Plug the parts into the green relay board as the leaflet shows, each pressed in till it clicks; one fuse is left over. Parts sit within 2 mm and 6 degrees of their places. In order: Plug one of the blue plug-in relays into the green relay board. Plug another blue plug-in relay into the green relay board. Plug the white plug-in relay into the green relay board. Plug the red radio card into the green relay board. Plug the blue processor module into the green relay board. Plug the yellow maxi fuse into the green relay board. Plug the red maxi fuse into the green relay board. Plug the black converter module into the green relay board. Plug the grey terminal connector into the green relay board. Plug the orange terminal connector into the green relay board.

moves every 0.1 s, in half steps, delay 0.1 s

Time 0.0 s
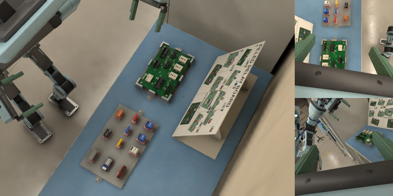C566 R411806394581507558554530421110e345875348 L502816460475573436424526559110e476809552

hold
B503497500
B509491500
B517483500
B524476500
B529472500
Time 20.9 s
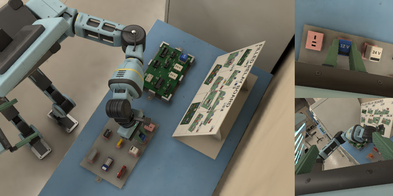C566 R413796366581507558554530421110e349866318 L501888376539589477450499414021e492850464

L523470545
L534476569
L543484587
L547492597
L547494597
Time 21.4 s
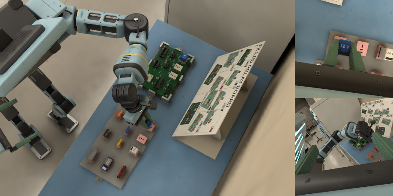C566 R413796365581507558554530421110e349866318 L508881390539589476450499414021e495847479

L546494595e500498596
L546492595e494494598
L547492597
L547492597
L545494594
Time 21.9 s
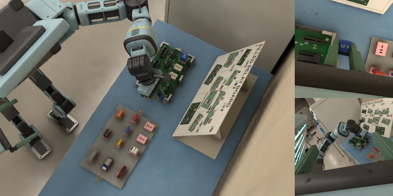C566 R413796365581507558554530421110e350866318 L521879417539589476450499414021e495848505

L542498590
L540500580
L533502567
L523506545
R500500500 L512508523
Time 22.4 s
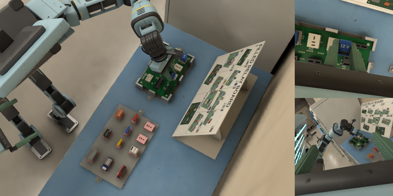C566 R413796366581507558554530421110e349866318 L532879440539589476450499414021e488849525

L504506509
hold
hold
L501506502502500499500
L503510500e500492500
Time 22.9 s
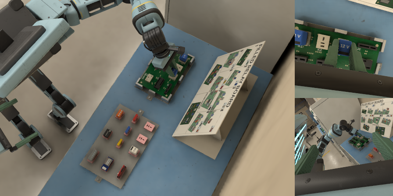C566 R413796366581507558554530421110e350866318 L534880444539589477450500414021e487850527

L502512499e498494504
L500510500e498502504
L498516501
L501522502
L503526500
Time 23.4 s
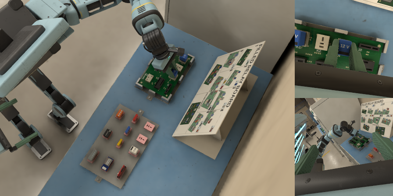C566 R412796366581507558554530421110e349866318 L534883444540589477450500414021e487849528

L504528499
L504528499
L503520500
L503510500
L501500502
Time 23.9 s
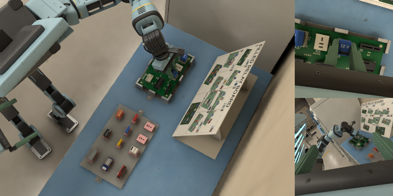C566 R412796366581507558554530421110e349866318 L534884444540589477450500414021e487850528

L500498500
L500496500
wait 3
L500500500
L500504500500500500510
hold
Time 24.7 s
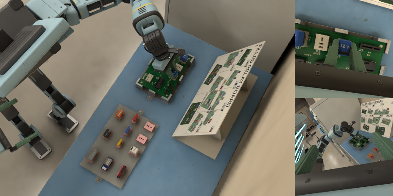C566 R413796366581507558554530421110e349866318 L534884444539589477450500414021e487850528

hold
hold
hold
hold
L500486500
L500470500
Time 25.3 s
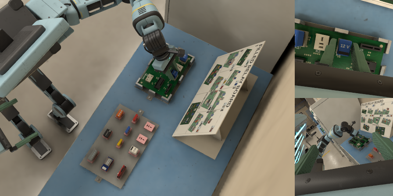C566 R413796366581507558554530421110e349866318 L534884444539589477450500414031e487850528

L497462495
L491464484
L479472456
L465484427500500500507
L457494413e527490427
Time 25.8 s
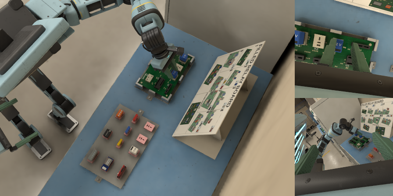C566 R413796366581507558554530421110e349866318 L531876439539589477450500414031e489848523

L455500406e523486422
Re504502502 L453502406
L454506408
L454506408
L453502406499500498500e505490408
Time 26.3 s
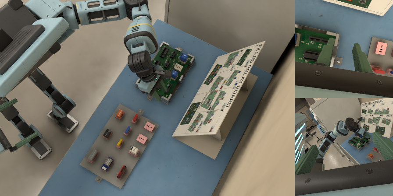C566 R413796366581507558554530421110e350866318 L519876414539589477450500414038e495846501

L453504406e500490407
L454502408e494492406
L454504408e488492408
L455502406
L454504408
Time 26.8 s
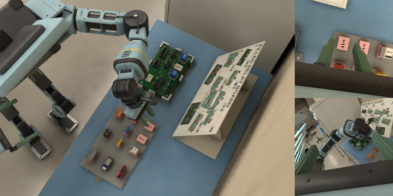C566 R413796366581507558554530421110e350866318 L506877388540589477450500414038e495844475

L456506414
L463506423
L469510439
L478512459
L489512478497500500500
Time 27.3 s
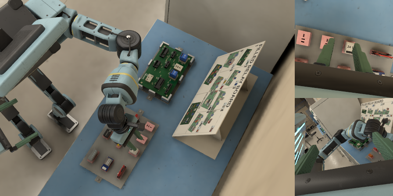C566 R413796366581507558554530421110e350866318 L495878366539589477450500414038e487844453

L496506491
L498502497
hold
hold
L500512503500500500496
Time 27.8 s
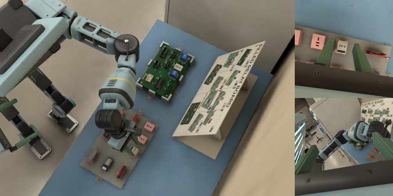C566 R413796366581507558554530421110e350866318 L493880363540589476450499413038e486845450

L498526501
L498534501501502502500
L498532501
L500528500500500500500
L500520500
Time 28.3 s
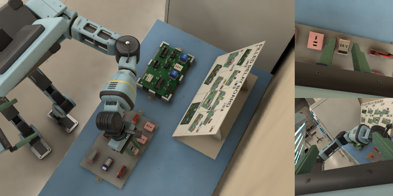C566 R413796366581507558554530421110e350866318 L493887363539589476449499414034e487848451

L500510500
hold
hold
L500500500500500500478
hold
hold
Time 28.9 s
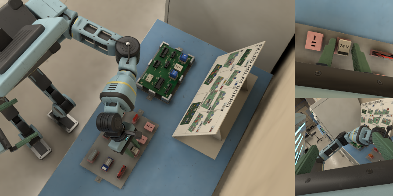C566 R413796366581507558554530421110e350866318 L493889363539589476449499414028e487849451

hold
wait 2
L500488500
L502474503
L511466522
L521466544
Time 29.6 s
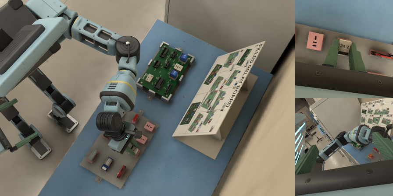C566 R413796366581507558554530421110e350866318 L493886363539589476449499414021e487848451

L536470568
L544476586
L547482594e529490595
L547484594
L549484593
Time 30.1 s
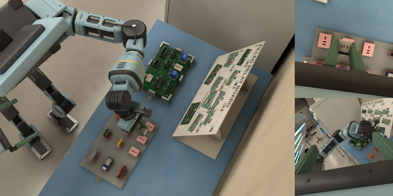C566 R413796366581507558554530421110e350866318 L503879382539589476449499414021e494845470

L549484593
L547486594
L547486594
L546486592
L548486591
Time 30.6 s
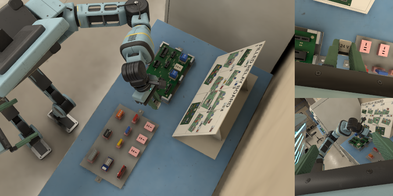C566 R413796366581507558554530421110e350866318 L516875408539589476449499414021e496846496

L549484593
L547484594e479496581
L547486594e476494576
L548488591
L543500585
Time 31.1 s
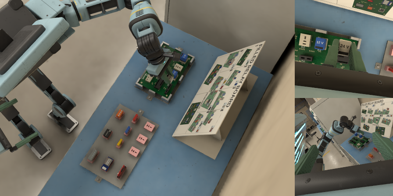C566 R413796366581507558554530421110e350866318 L530870434540589476449499414021e491846519

L540514577502500499500
L530530560
L519542538
L508540519
L503528508
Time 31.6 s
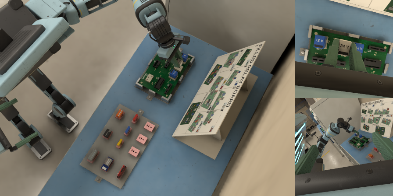C566 R413796366581507558554530421110e350866318 L539876453540589477449500414021e484848532

L501514502
hold
hold
hold
L500504500
L502508499
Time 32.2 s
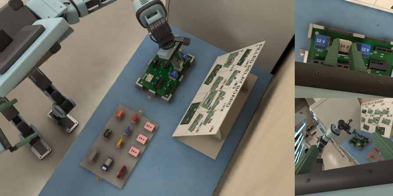C566 R413796366581507558554530421110e350866318 L539880453540589477449500414021e484849533

L502512499
L500512500
L500514500
L500520500
L502526499
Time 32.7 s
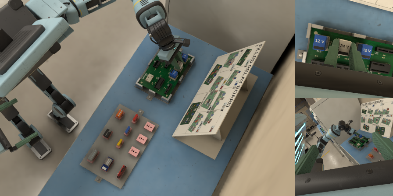C566 R413796366581507558554530421110e350866318 L540882453540588476449500414021e484850534

L503530498
hold
hold
L502508499
L500500500
